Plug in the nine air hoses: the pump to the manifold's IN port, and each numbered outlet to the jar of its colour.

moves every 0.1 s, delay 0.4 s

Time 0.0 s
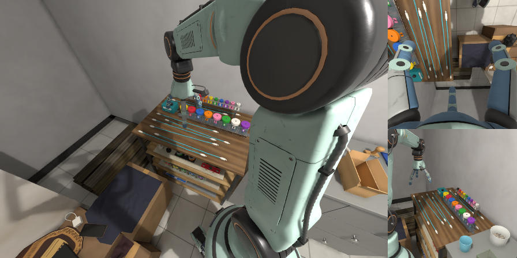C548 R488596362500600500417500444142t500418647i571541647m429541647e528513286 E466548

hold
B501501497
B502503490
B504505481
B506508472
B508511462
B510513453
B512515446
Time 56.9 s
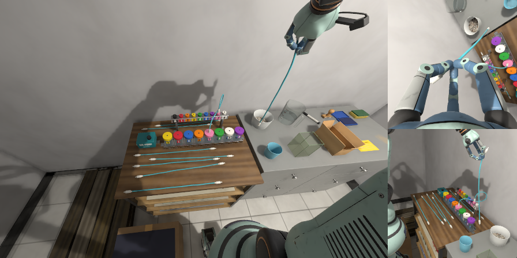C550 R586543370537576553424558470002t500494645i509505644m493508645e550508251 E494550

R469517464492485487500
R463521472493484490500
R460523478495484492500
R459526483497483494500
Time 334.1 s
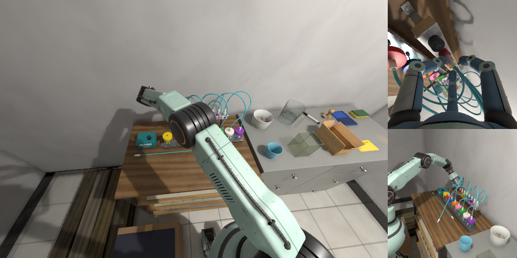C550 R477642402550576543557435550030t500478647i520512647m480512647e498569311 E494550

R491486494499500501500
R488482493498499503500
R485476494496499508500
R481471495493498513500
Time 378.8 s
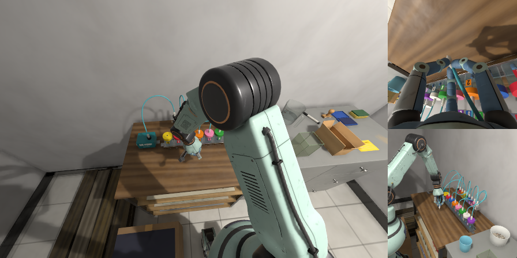C550 R498665347524596514458497591006t500485647i508502643m491502643e515535296 E494550

R455482521518512513500
R456484522517511512500
R464491522514509511500
R473499521512507509500
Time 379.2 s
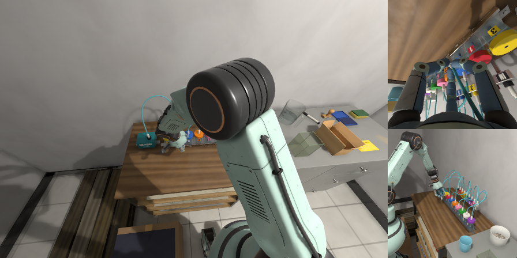C550 R477656357513591539479464591006t500485647i508502643m491502643e510534292 E494550

R484504517508505506500
R493507512504502503500
R499505506502501501500
hold
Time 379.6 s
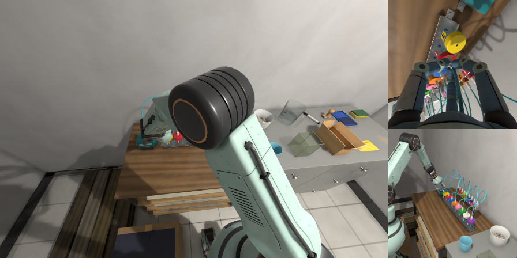C550 R458650368505581559503441581006t500485647i508502643m491502643e503539292 E494550

hold
hold
R501500502496500500500
R501499503492500500500
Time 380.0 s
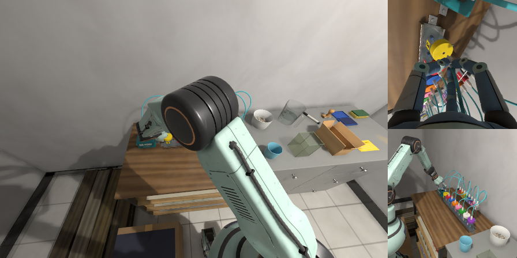C550 R456652371504579561506438579006t500485647i508502643m491502643e502541293 E494550

R501499504488500500500
R499498504485500501500
R499499504486500501500
R500499503489499501500
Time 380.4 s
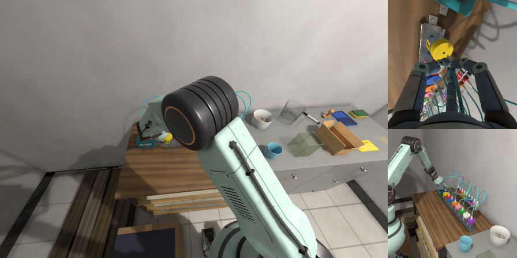C550 R456652372504581558506442581006t500485647i508502643m491502643e503541294 E494550

R500500501494499501500
hold
hold
R501502499502501500500
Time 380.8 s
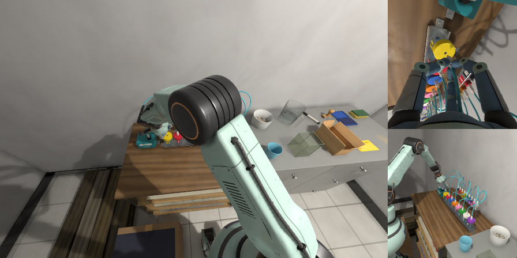C550 R456652373503592540507460591006t500485647i508502643m491502643e504543298 E494550

R501505499503501500500
R501506498504500501500
R501506498504500501500
R501504500
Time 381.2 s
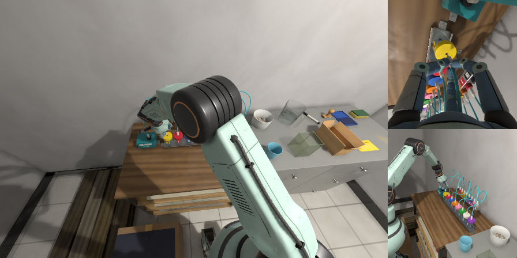C550 R456652373503592539507461592006t500485647i508502643m491502643e504543298 E494550

R502504501
R502503501
R501503501
R501502502
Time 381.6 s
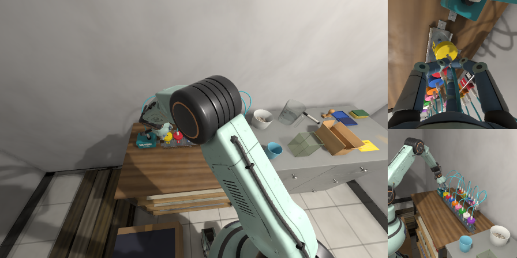C550 R457654373502590543508456590006t500485647i508502643m491502643e504543297 E494550

R501502502
R500502500
R500503499
R500504499
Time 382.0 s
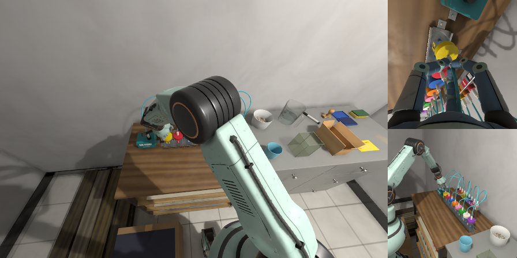C550 R457655373502590543508457590006t500485647i508502643m491502643e504544298 E494550

R500505500
hold
hold
R500507501t500498500
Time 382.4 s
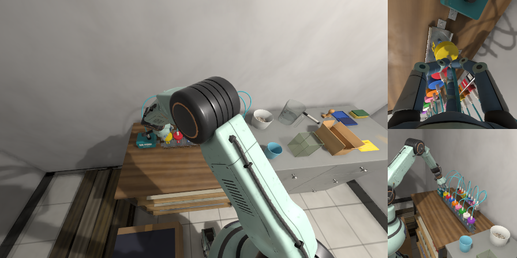C550 R457656373502590544508456590005t500486647i508502643m491502643e504544298 E494550

R500511501t500497500
R500513500t500497500
R500515499t500500499
R500517499t500503499
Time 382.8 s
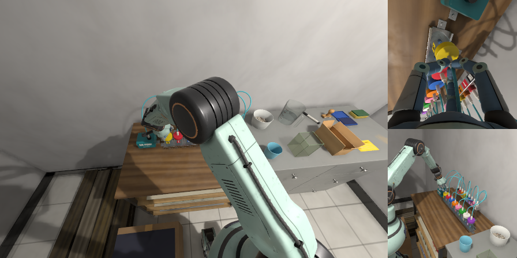C550 R457657374502590544508456590007t500484647i508502642m491501642e503545299 E494550

R500519499t500505499
R500519498
hold
R500519499
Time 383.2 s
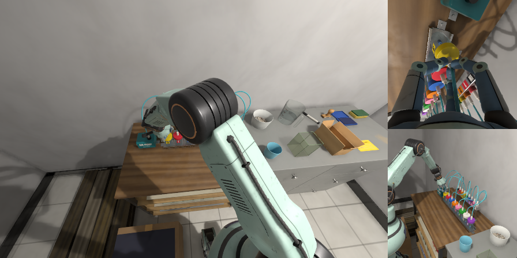C550 R457658374501589545508455589007t500482647i508501641m491501641e503545299 E494550

hold
R500519499
R500518498498500499500
hold
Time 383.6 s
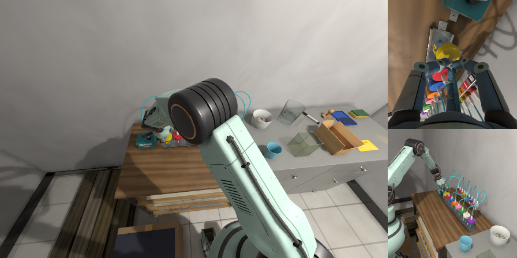C550 R457658373501589545508455589006t500485646i508504641m491504641e502545299 E494550

R501517500
R501512501t500498500
R501508503t500496501
R501505504
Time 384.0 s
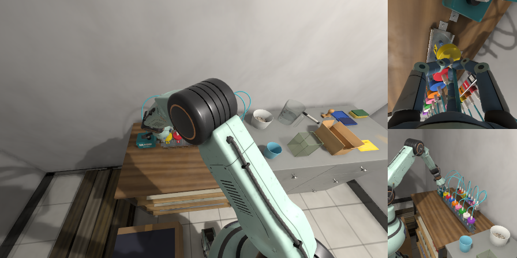C550 R456658373502589545508455589007t500486646i508505641m491505641e502545299 E494550

R501503503t500499501
R500503502t500502500m525493484
Rt500505499i475494484
hold
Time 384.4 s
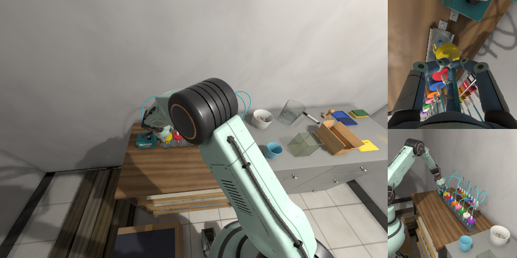C550 R457657373502590544507456589007t500482647i508501641m491501641e503545298 E494550

Rt500503499
Rt500504498
R501507500t500506496
R501509501t500508495
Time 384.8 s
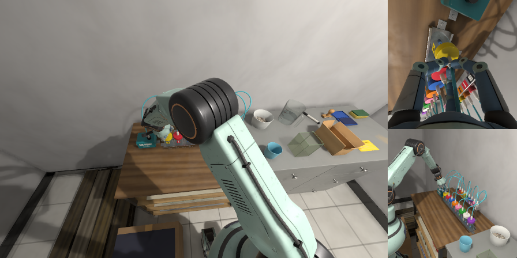C550 R457657374502590544507456590007t500483648i508501641m491501641e503545299 E494550

R500512501t500509495
R500513501t500510495
R500513500
hold
R501513501
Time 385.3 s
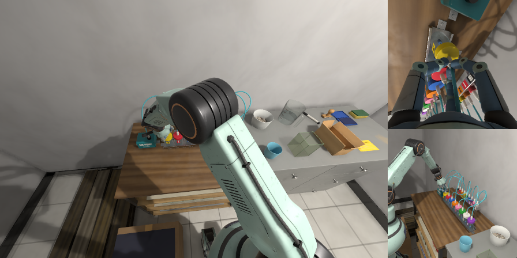C550 R457657374502590544508456589006t500484646i508501641m491501641e503545299 E494550

hold
hold
hold
R501514502
R501516502
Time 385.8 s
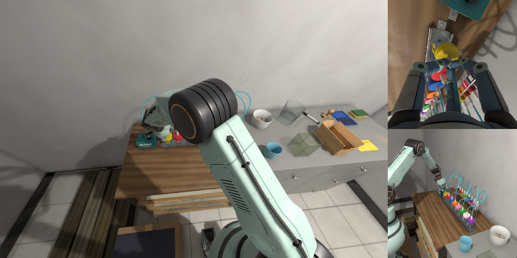C550 R457657374502590544508456589006t500485646i508502641m491502641e503545299 E494550

R501519502
R501520500
R501520499t500499502
R502520501t500498503
R503520503t500497504
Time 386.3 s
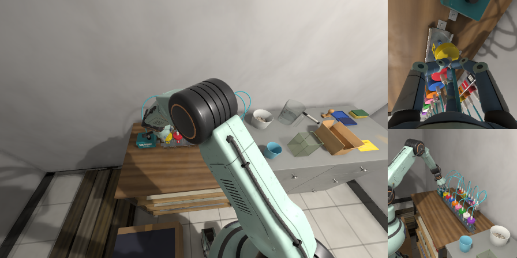C550 R457658374502589545508455589006t500485645i508503641m491502641e502546300 E494550

R502520504
R500520504t500501500
R499520502t500503497
R499520501
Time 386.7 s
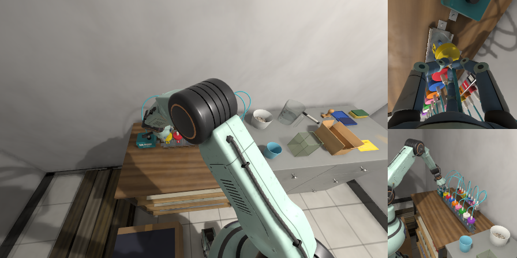C550 R457658374501589545508455589008t500483649i508503641m491503640e503545300 E494550

R500520500
R501519501
R501514501
R501509501
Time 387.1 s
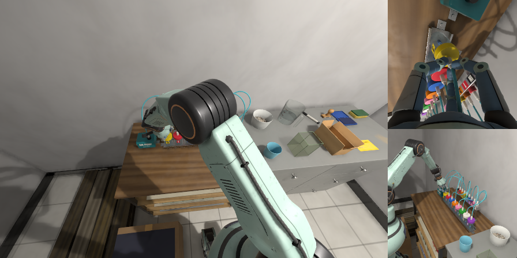C550 R456658374502589545508455589007t500483647i508503640m491503640e502546300 E494550

R501505502
R501502501
hold
Rt500505498
Rt500507497
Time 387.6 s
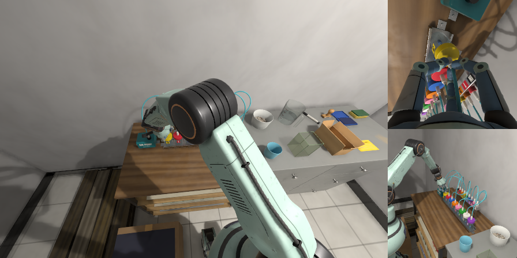C550 R457657374502590544507456589007t500483647i508502641m491502641e503545299 E494550

Rt500508496
Rt500496499i494503499m506503499
Rt500494499i514512506m487512506
Ri516514506m485514506
Rt500498500i516512505m485512505
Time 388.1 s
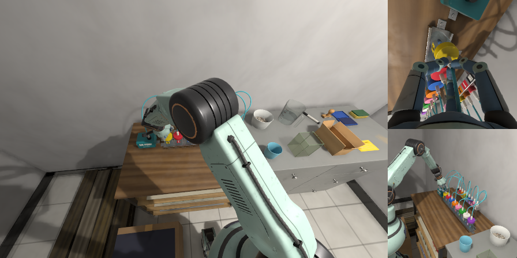C550 R457657374502590544507456590007t500483647i508501642m491501641e503545299 E494550

Ri504503501m496503501
R500499500i498498499m503498499
Ri496496499m505496499
R500499500i497497499
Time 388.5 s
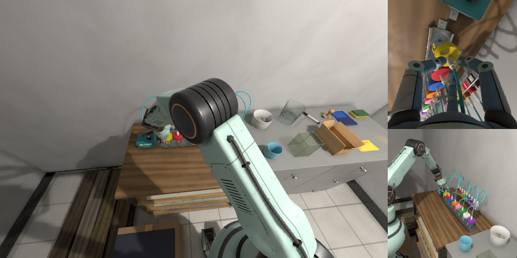C550 R458658374502590544507456590033t500478646i522514648m478514647e503545299 E494550

R500499500
Rt500501500
hold
hold
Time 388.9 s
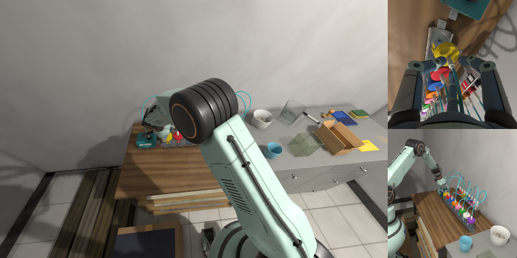C550 R458657374502590544507456590028t500478646i519511647m481511647e504545299 E494550

R501501498502499500500
R501501497505499499500
R501500497508499499500
R501501496509498499500
R501501496508498499500
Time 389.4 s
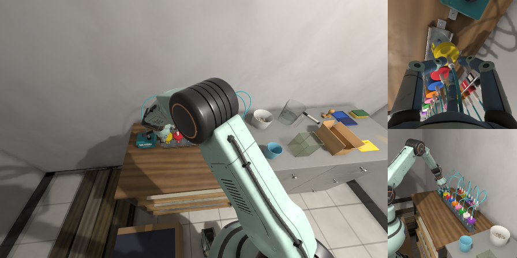C550 R458657373502589545507455589027t500479646i519511647m482511647e504545298 E494550

R500500497506499499500
hold
hold
hold
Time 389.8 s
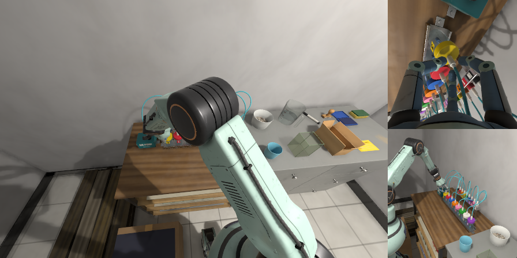C550 R458657372502584554504446584027t500479646i519511647m482511647e503543296 E494550

R500501500
R500502500500500501500
hold
hold
hold
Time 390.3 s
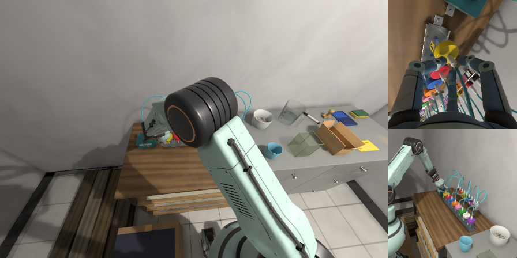C550 R458657372502582557504443582027t500479646i519511647m482511647e502543296 E494550

Rt500507500i483490495m517490494
Ri478487488m522487487
Rt500506500i478487487m522487486
Ri477488482m522488482
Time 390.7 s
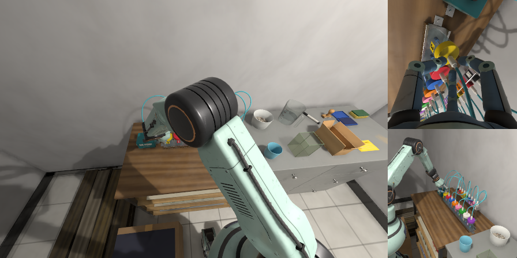C550 R458658372502582557504443582027t500479646i519511647m482511647e502543296 E494550

Ri476492482m523491482
Rt500503500i476494483m524494483
R500501500t500505499i476495483
Rt500506499
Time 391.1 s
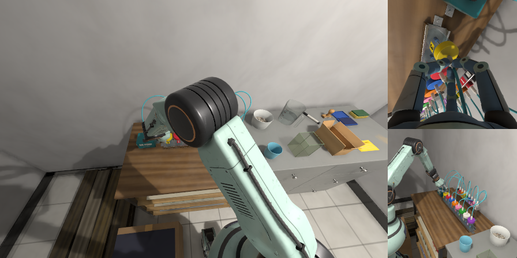C550 R458657372501582557504443582007t500485647i509500642m491500642e502543296 E494550

Rt500507498
hold
hold
R499505504
R498508507
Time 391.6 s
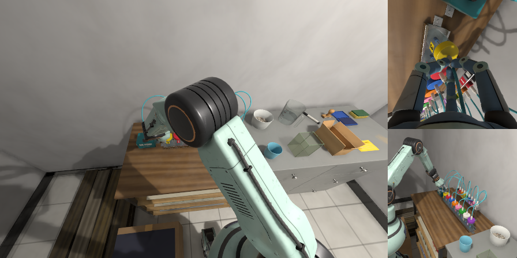C550 R458657372501582557504443582006t500486648i509501642m491501642e502543296 E494550

R498511506t500501499
R499514504t500501498
R499516502t500501497
R499517502
R499518501t500502498
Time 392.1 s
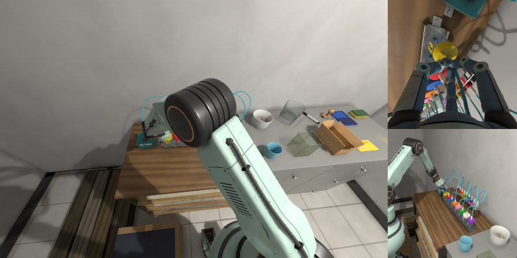C550 R457658374502582557504443582006t500486647i509502642m491502642e501545297 E494550

Rt500503500
R499517501
R499517501t500500503
R499517501t500499503
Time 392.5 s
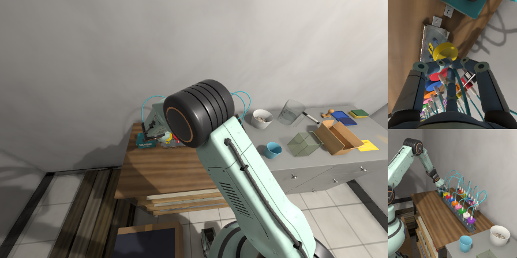C550 R457659374501581558504442581007t500486645i509504641m491504641e501545298 E494550

R499516501t500498503
hold
R500515501t500499500
R500510503t500500497
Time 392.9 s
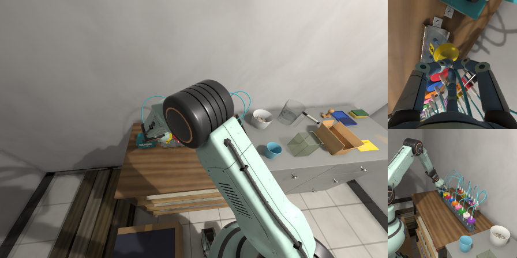C550 R457659373502581558504442581008t500486649i509505641m491505641e500545297 E494550

R500506504
R500503505
R499501504
R499501503t500503500
Rt500507499
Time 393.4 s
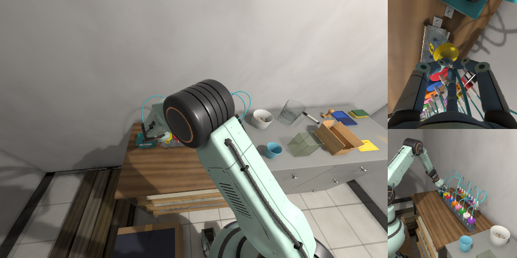C550 R457658373502582558504442582007t500484647i509503641m491502641e501544297 E494550

Rt500510498i476495484
Rt500513497
Rt500514495
R499505502t500515493
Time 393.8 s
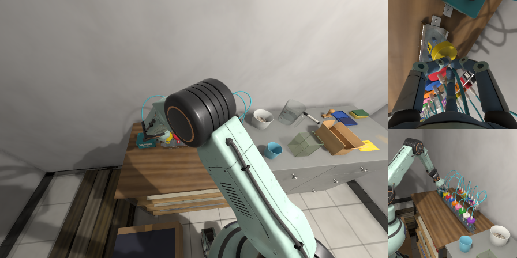C550 R457658374502582557504443582007t500483648i509501641m491501641e502544297 E494550

R499508503
R500510503
R500512503
hold
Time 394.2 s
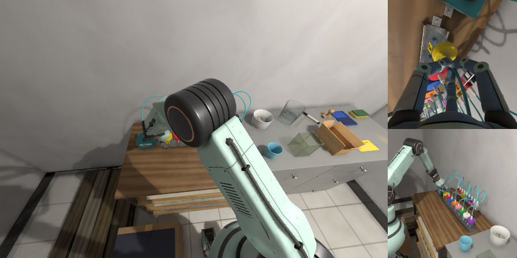C550 R457658374502582557504443582006t500487648i509503642m491503642e502544297 E494550

Rt500497499
Rt500495499
Rt500495498
R499511503t500498499
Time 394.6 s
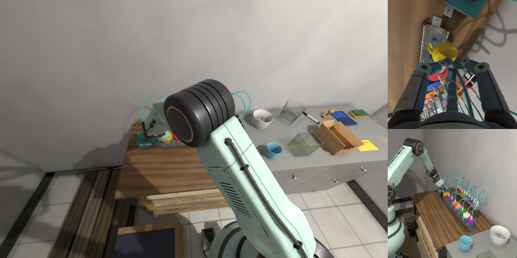C550 R457658374502582557504443582006t500488647i509505642m491505642e501545298 E494550

Rt500501500
Rt500503501
R498512502
R498514502
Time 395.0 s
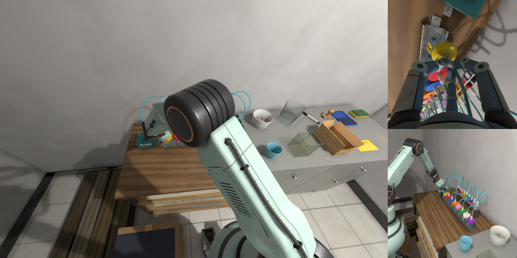C550 R457658374502582558504442582008t500483645i509503641m491503641e501545298 E494550

R499517502t500504500
R499518501t500506500
R498514499t500508500
R499514500t500507499
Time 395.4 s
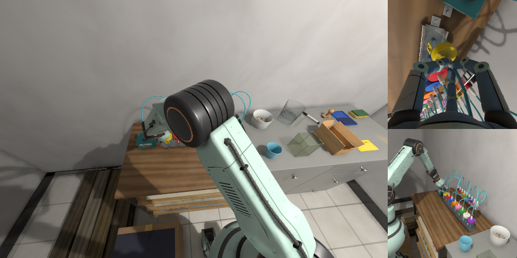C550 R457658374502582558504442581007t500484647i509503641m491503641e501545298 E494550

R500514503t500505498
R500513505t500502497
R498513505
R497513504
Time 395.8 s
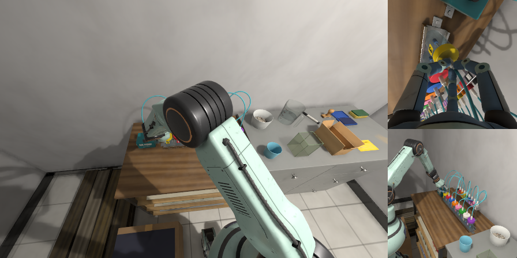C550 R457660374501582558504442581007t500489648i508507642m491507642e500546298 E494550

R496513502
R497513501
R498512502t500499501
R499508502
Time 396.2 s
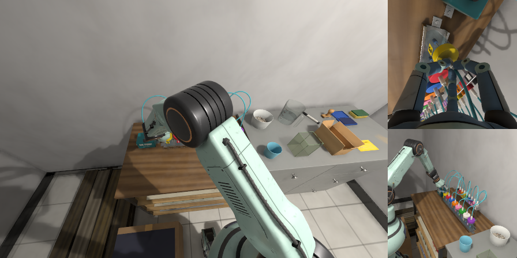C550 R457660374502582558504442581007t500487646i508506641m491505641e500546298 E494550

R498503502t500499501
R498499502
R498497501t500501500
R498497501t500504499i477493484m525493484
hold
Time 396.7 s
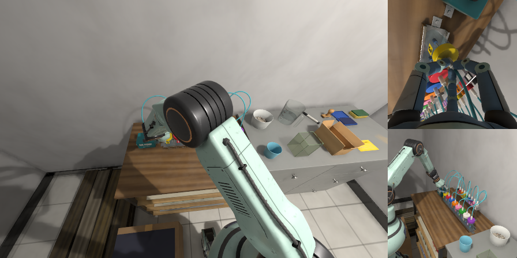C550 R457659374502582557504443582007t500485647i508504641m490504641e501545297 E494550

hold
Rt500496498i497504500m505504500
Rt500495498i513512506m488512506
Rt500495498i514514506m486514506
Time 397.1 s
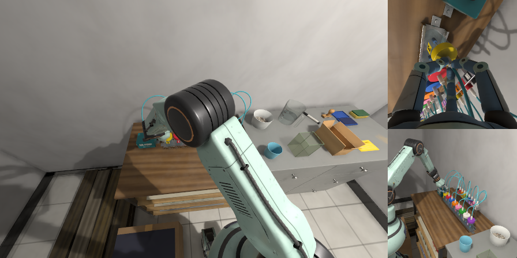C550 R457658374502582557504443582008t500483648i508501642m491501642e502545297 E494550

R499500498t500498499m487512504
R500498493i503501500m497502500
R500494487t500501500i498497499m502497499
R500490480
